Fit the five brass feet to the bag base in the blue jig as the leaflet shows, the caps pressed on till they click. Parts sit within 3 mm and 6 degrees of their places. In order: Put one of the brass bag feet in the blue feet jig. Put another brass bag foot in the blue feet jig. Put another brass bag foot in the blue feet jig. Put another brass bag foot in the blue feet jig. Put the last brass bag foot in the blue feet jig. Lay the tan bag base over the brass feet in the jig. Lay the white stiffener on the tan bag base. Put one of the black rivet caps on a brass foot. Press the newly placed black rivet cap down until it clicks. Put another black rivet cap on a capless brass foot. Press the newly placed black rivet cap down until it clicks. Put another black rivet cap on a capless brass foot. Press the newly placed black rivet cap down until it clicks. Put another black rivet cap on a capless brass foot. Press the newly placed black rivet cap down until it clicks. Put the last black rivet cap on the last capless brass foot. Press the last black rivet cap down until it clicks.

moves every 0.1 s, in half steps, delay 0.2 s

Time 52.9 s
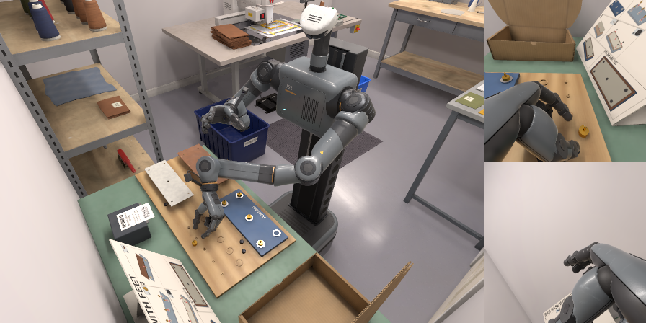C541 R486629444531496405411464472096t517487622i529606623m506607625r482607621e485692567 L462706396452577459426490567018t517477624i526430625m506456575r487459566e555671432

L491510486
L482520471499500502500
L481524470
L484522476t500497500i500503500
L491518486t500495500i500505500
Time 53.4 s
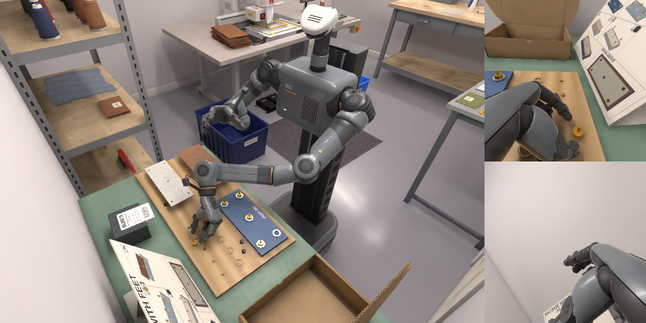C541 R486629444531496405411464472096t517487622i529606623m506607625r482607621e485692567 L460709392452577458426490567018t517477624i526430625m506456575r487459566e554671433

L497512495t500495500i500505500
Lt500495500i500506500
L500504500t500495500i500506500
Lt500494500i500506500
Lt499493500i499506500
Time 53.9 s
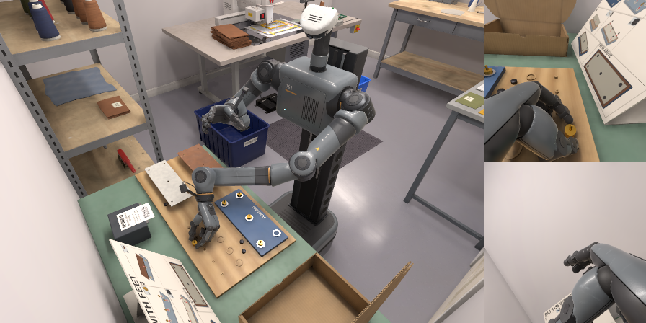C541 R486629444531496405411464472096t517487622i529606623m506607625r482607621e485692567 L458712390451577458426489567009t517472624i525438625m506456575r487459566e551670436

Lt500497499i500502499
Lt500493498i500506498m500500499
Lt500488496i499510496m500500497r500500497
L503504497498500499500t501485496i499512496
L503504497i499511496m500500497r500500497
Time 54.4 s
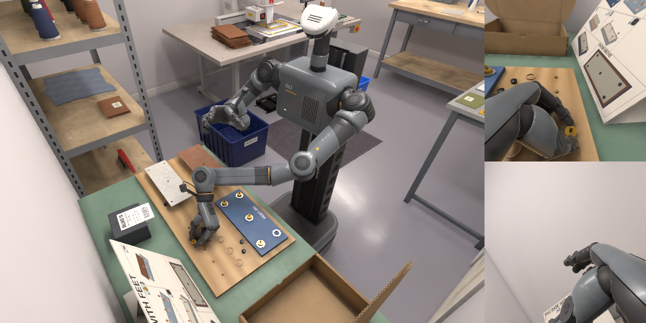C541 R486629444531496405411464472096t517487622i529606623m506607625r482607621e485692567 L458712390451577458427489567006t517471624i525441625m506456574r487459566e551670436

Lt501485496i499511496m500500497r500500497
L503500497m500500497
L503492497m500500497r500500497
L501474498
L504454501t503490497i499508497m500500497r500499497e507486480
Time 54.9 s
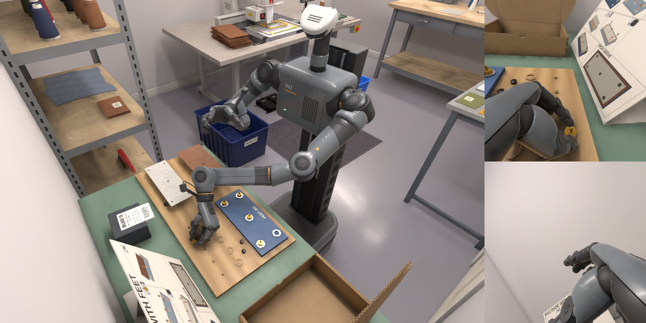C541 R486629444531496405411464472096t517487622i529606623m506607625r482607621e485692567 L458712390451577458426490567004t515469624i525442625m506456569r487459561e551670435

L524446505500504500500t504493498i500505498m500500497
L552450508500506500500i499506498r500499499
L579470510500506500500t503492498i499509497
L597488513500508500500t502491498i499510497r500499499
L603500516500510500500t502490497i499511496m500499499e605536459
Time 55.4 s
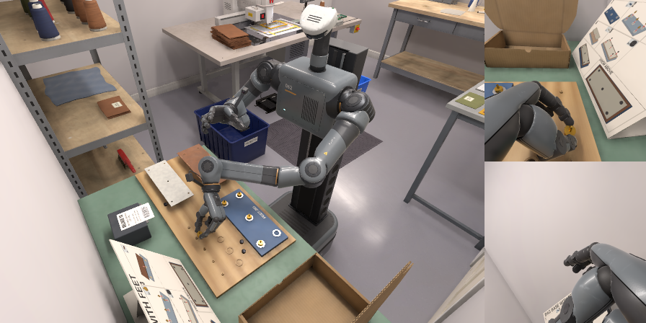C541 R486629444532496405411464472096t517487622i529606623m506607625r482607621e485692567 L468700392450577460429490570004t516469623i525440625m506456565r487458558e563672425

L605502517500510500500t503488497i499512496e607526466
L605502517501510498500t503487497i499513495r500500499e606522476
L606502518501510498500m500500499e606516481
L605502517500510500500e610510487
L605502517500508500500e610502492
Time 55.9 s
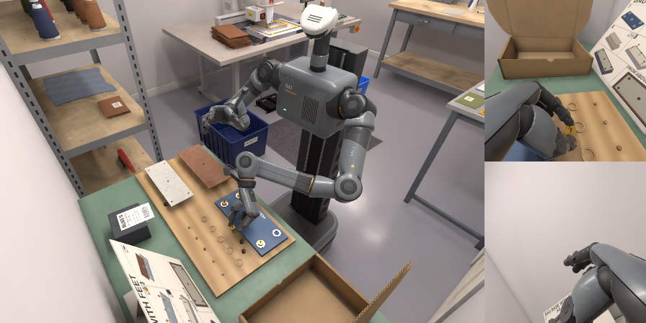C541 R486629444532496405411464472096t517487622i529606623m506607625r482607621e485692567 L497700396446576466437489577004t516468624i525441625m506455564r486457557e592679416

L605502517500508497500e610492498
L603504518500510497500e614496515
L600502516500510500500e617512539
L596504515500508500500e610522556
L567512511500506500500t505488496e579522556
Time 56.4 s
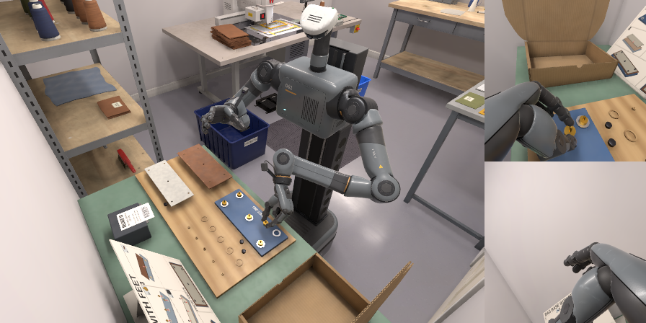C541 R486629444532496405411464472096t517487622i529606623m506607625r482607621e485692567 L523700400443577470443489582004t516468624i525441625m506455563r486457556e617679416

L539520507e548518545
L516516503t504489497i499511496e521512524
L503506500498500499500t503493499i499508498e505506507
Lt503494499i500507498m500500501r500500501
Lm500501502r500501502
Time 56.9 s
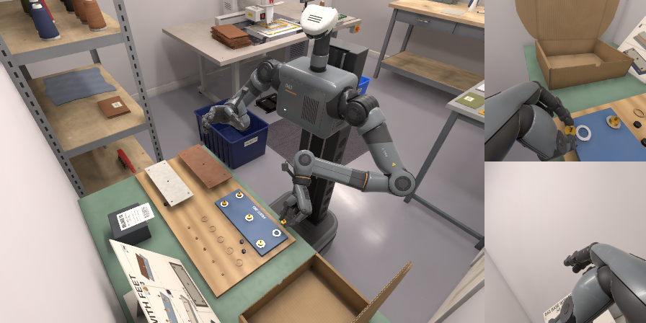C541 R486629444532496405411464472096t517487622i529606623m506607625r482607621e485692567 L536703402442577473447489584005t517469624i525441625m506455563r486457556e637684428

L498502499m500501503
L486510488t501493498e485516508
L474516478e474528515
L473518476
L477518480500498500500
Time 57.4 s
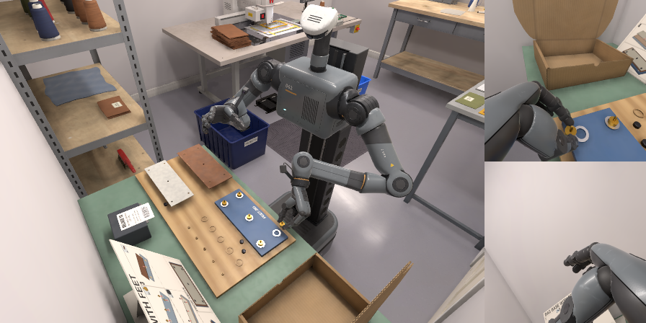C541 R486629444531496405411464472096t517487622i529606623m506607625r482607621e485692567 L533705400442577473447490584005t517470624i525441625m506456566r487458558e634687430

L488514489
L497510497
L500510500
L500510500
L500506500
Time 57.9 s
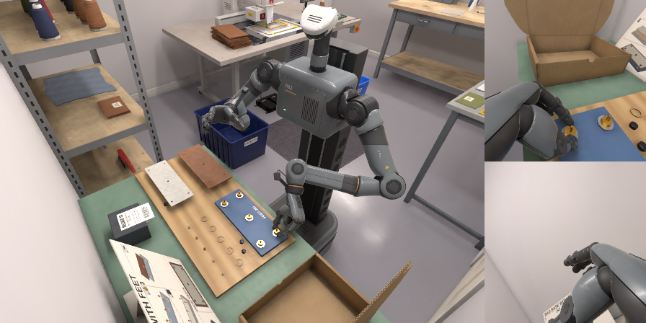C541 R486629444531496405411464472096t517487622i529606623m506607625r482607621e485692567 L530709397442577472446490583005t517470624i525441625m506456566r487458558e631689430

hold
Lt501492498i499508497r500500501
Lt501491498i499510496m500500499r500499500
Lt502490498i499511496m500499498r500499499
Rm500493500r500499500 Lr500499498
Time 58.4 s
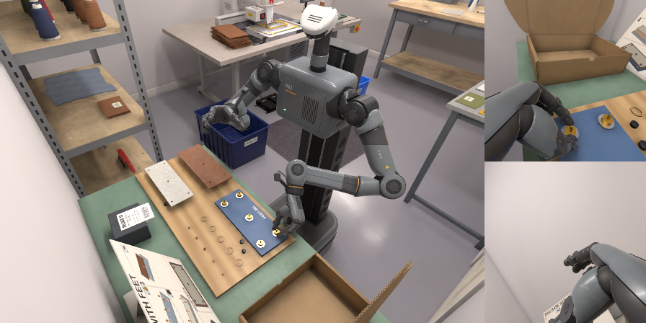C541 R486629444531496405411464472096t517487622i529606623m506607625r482607621e485692567 L530709397442577472446490583005t518469624i525441625m506456566r487458559e631689430

Rm500467495r502480501
Rm500445474r504449488 Lm500500499
Ri500499500m500451458r505439458
Rm500474462r503460449
Rr500487463
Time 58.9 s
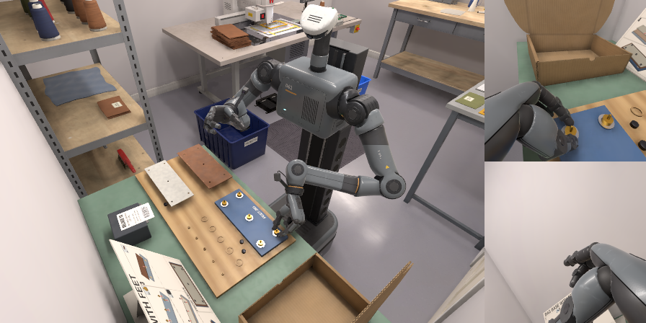C541 R486629444531496405411464472075t517487622i529605624m506551599r487553605e485692567 L530709397442577472446490583005t518469624i525441625m506455564r486457557e631689430

Rm500498493
Rm500499495r500500495
L500504500501500498500t501492498i500508497
Lt500497499i500503499
Lt500501500i500499500
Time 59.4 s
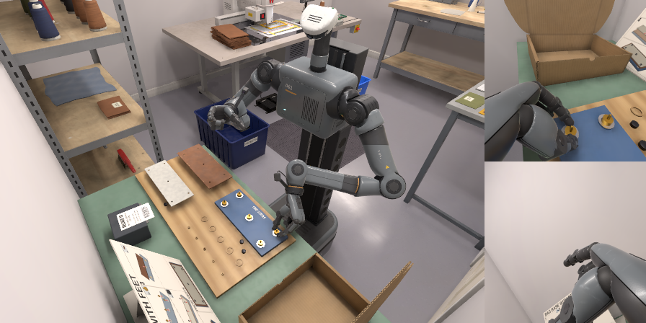C541 R486629444531496405411464472071t517487622i529605624m506544576r487540568e485692567 L530709397442577472446490583005t518469624i525441625m506455564r486457557e631689430

Lt500502500i500499500
Lt500502500i500499500
L500502500t499503500i500498500
Lt499506500i500494500m500500502r500501501
Li501494499m500501505r500501505
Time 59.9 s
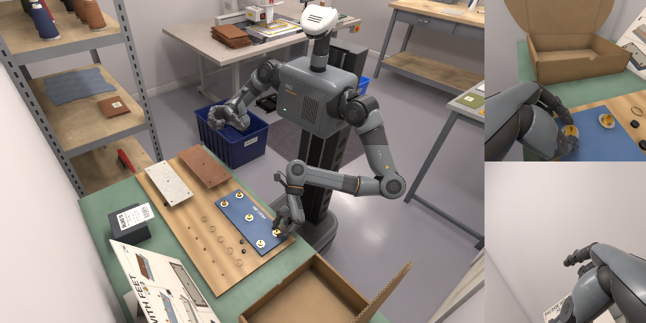C541 R486629444531496405411464472071t517487622i529605624m506544575r487540567e485692567 L530710397442577472446489583008t519471624i525438625m506455564r486457557e631689430

Lt498505500i500496500m500502507r500502506
Lt498504500i500499500m500501507r500502506
R499502502t500503501i499492502 Lt497507500i500497500m500500505r500501505
R492508509504500501500t500508502i499487502 L500498500t497507500m500499503
R484516521508500499500t500512502i499485501 L500490500m500500502r500500502
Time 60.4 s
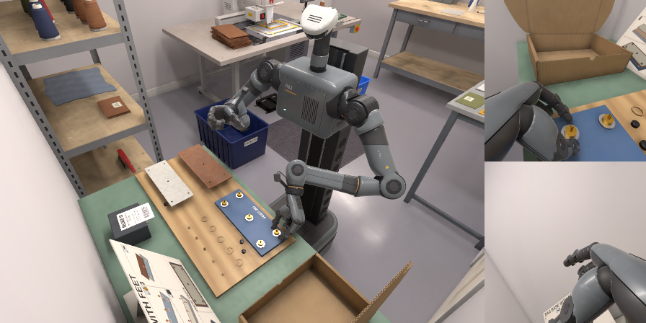C541 R486629444532496405411464472070t517487622i529605624m506544575r487540567e485692567 L530710397443577473446489583014t518475623i525433625m506457572r487460564e631689430

R477524533514500499500t500511501i499489500 L499470502t498504500
R470532540517500502500t500511500i499490500 L496450505500502500500t501498500m500500501
R462538547520502501500t500509500i499489500 L488448514500510500500t501496500e489490482
R459542550521502500500t500510500i499490500 L477456523498520499500
R460544552524502500500t500510500i499489500e496426592 L467474532498528496500t501498500
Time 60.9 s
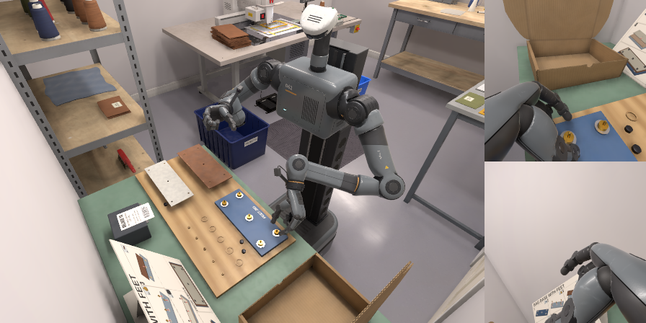C541 R480636452532508405411467468043t517504624i527584625m506544575r487540567e482686579 L529702398442577474447489584021t516480623i526430625m506456575r487460566e630689429

R460544555524500500500t500508500i500494500e502416589 L460490540498534496500
R457544555524500500500t500508500i500495500e510414580 L458498543500536497500
R457544555524502500500t500508500e516414573 L458500543500538497500
R458546554524502503500t500498499i500497499r500500499e518410561 L458498543498538496500
R458546554524502503500t500498499m500500499e521408552 L458498543498536496500
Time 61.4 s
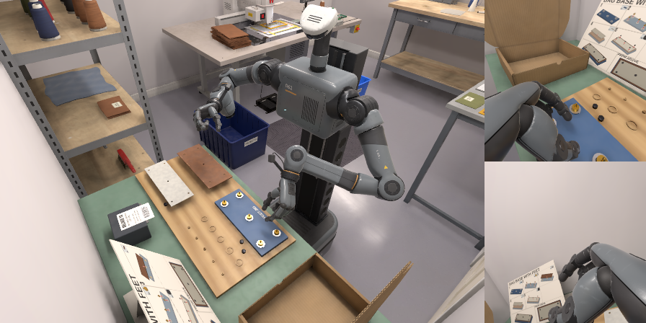C541 R468651468531531410411476461022t517518624i526571625m506544575r487540567e484661607 L518698410439579493477492597018t517478623i526430625m506456575r487460566e626685424

R458544554526502501500t500501500m500501500e521412540 L456498541500536497500
R458544554524500500500t500504500m500500499 L456498541500538497500
R457546555526500501500r500500499 L458498543500538497500
R458546554526502501500m500500499 L458498543500536497500
R458546554526502501500m500500499 L455498543498536499500e473490485
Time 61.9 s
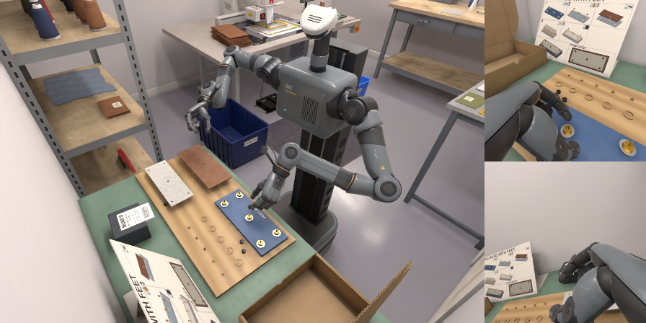C541 R457664483530551420411485457020t517520624i526569624m506544574r487540566e490638618 L506697422443581513512493599018t517478623i526430625m506456575r487460566e621684421

R458544551526502501500 L456500541498536499500
R467536541520500501500 L464498532500530497500
R474526530513502501500e506476500 L473498525500522497500
R476522527513502501500e506496502 L477498523498518499500
R481526528516500500500e506498505 L477498523498520499500
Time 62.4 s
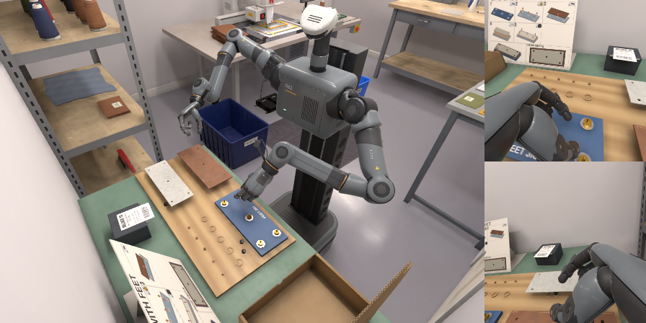C541 R448675495530566431411493456019t517520623i526569624m506544573r487540565e493622618 L496697433452583527540493591018t517478623i526430625m506456575r487460566e613682417

R476536537518500500500e505500504 L469500529500526497500
R465544546524502500500e502502501 L459498538500532497500
R461548551526502501500e498502499 L455498543500534497500
R461546551524500500500e496508499 L457500540500532497500
R465542546521500500500e496516502 L465510534498522499500
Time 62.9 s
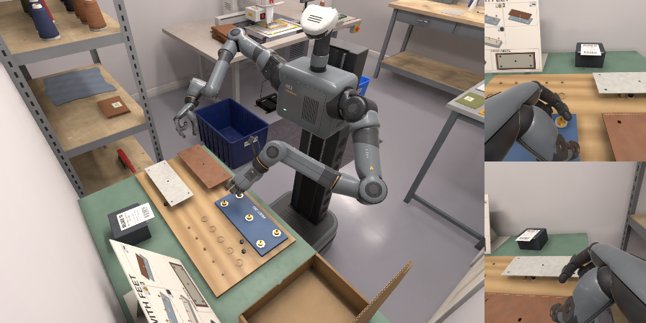C541 R441685505529576442411501455019t517520623i526569624m506544573r487540565e493622618 L488697441461584537560493580018t517478623i526430625m506456575r487460566e606680416

R469540542518500500500e496520502 L475518526500510500500
R475536534513500501500e496516499 L488514516500504500500
R482528524507500501500e497514500
R491514513
hold
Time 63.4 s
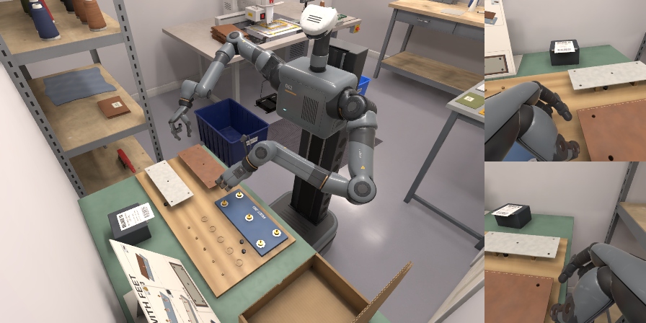C541 R432696517530584455411508456019t517520623i526569624m506544573r487540565e492625618 L481700449468585541571493570018t517478623i526430625m506456575r487460566e598680416

L500500500
hold
R501504498 L500502500
R504522493e489500491 L499518502
R506538487501498498500e481502486 L498534506503498500500
R509546484501496498500e473488476 L496536507
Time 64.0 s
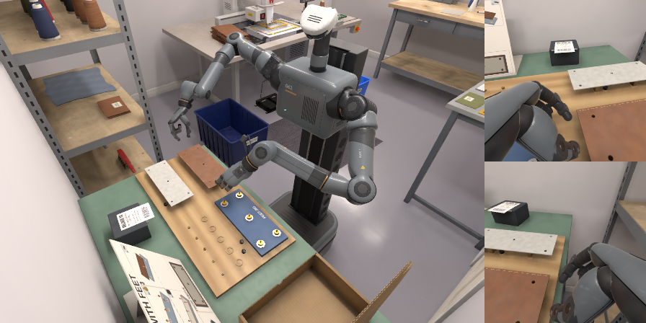C541 R431698518529585456411508456019t517520623i526569624m506544573r487540565e492627618 L481700449468585541571493570018t517478623i526430625m506456575r487460566e598680416

R507544485500496500500 L495528506
R509528489 L495518506
R509510489 L495506509
R508504491500500500500 L494500510
R508500491e494494492 L495498509
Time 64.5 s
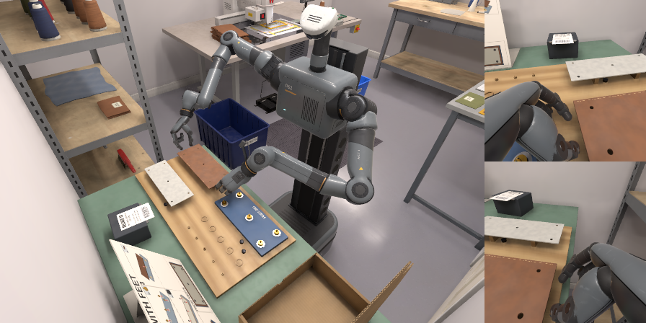C541 R434708515531585457412509454019t517520623i526569624m506544573r487540565e486623613 L480708450467585542570492571018t517478623i526430625m506456575r487460566e598683418

R508500488e497496497 L493500508
R509500489 L493500508
R508500491 L495500509i500501500m500500499r500500499
hold
L495500512
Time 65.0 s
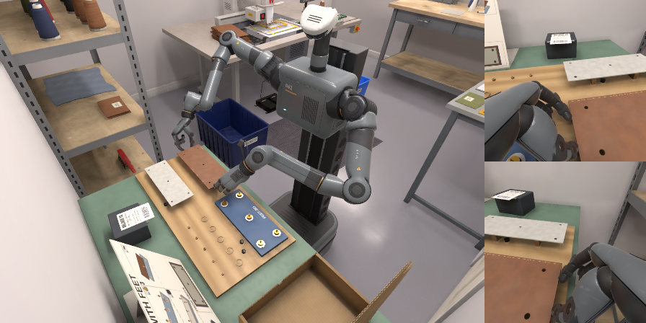C541 R435708513531585457411509454019t515521623i526569624m506544573r487540565e485623612 L479708452467585541570492571018t515477623i526430625m506456575r487460566e596683419

Lm500500499
hold
Re505516510
Re508532515
Re510544516
R508500494e514554520
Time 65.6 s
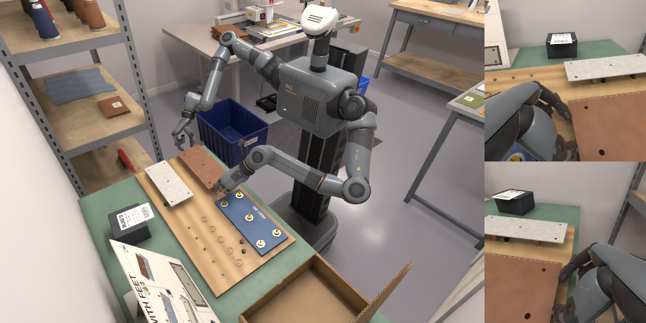C541 R435708513530585457411509455019t515521623i526569624m506544573r487540565e486626613 L479708452467585541569492572017t515477623i526430625m506456573r487460566e596684419

R508492494e512544513 L496492510
R508474494e512516511 L496474510
R512462484e506496505 L502462501
R524462463 L514462481
R536472441 L525472459
